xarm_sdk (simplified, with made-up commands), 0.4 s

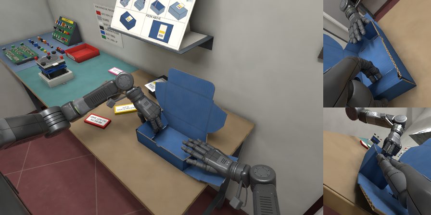R 525 -145 -3, 4 55 -84, 3 84 55, 30, tips 56 104 74, 26 144 97, 4 153 102, -18 145 98, -38 123 85. L 542 101 47, 12 0 -99, -1 100 0, 40, tips 15 -19 124, 24 -74 126, 6 -75 125, -10 -40 66, -21 -39 59. Base. Camera 121 -313 643, 59 49 -64, 62 -79 -3
right.set_servo_cartesian([524.6, -144.5, -2.8, 146.7, 1.0, 177.2])
right.set_gripper_position(264)
right.move_thumb(55.8, 103.8, 74.4)
right.move_index(25.7, 143.9, 96.7)
right.move_middle(4.4, 153.4, 101.7)
right.move_ring(-17.9, 144.9, 97.5)
right.move_little(-37.9, 123.1, 85.5)
left.set_servo_cartesian([542.5, 101.3, 46.5, 179.8, 6.9, -179.3])
left.set_gripper_position(356)
left.move_thumb(15.0, -19.2, 124.3)
left.move_index(24.1, -74.2, 125.5)
left.move_middle(6.2, -74.5, 125.3)
left.move_ring(-9.8, -40.2, 65.7)
left.move_little(-21.0, -39.2, 59.3)
base.move(0.0, 0.0, 0.0)

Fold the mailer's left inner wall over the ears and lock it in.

right.set_servo_cartesian([523.8, -145.3, -15.8, 147.7, 0.2, 177.3])
right.set_gripper_position(260)
right.move_index(28.8, 145.1, 93.2)
right.move_middle(4.3, 153.5, 101.6)
right.move_ring(-17.8, 145.1, 97.0)
right.move_little(-41.5, 122.6, 84.0)
left.set_servo_cartesian([542.5, 101.4, 46.5, 179.8, 6.8, -179.4])
left.set_gripper_position(333)
left.move_thumb(15.0, -21.2, 125.1)
left.move_index(23.4, -73.9, 125.3)
left.move_middle(6.2, -74.8, 125.8)
left.move_ring(-9.9, -40.3, 65.9)
left.move_little(-21.5, -39.2, 58.7)
base.move(0.1, 0.0, 0.0)
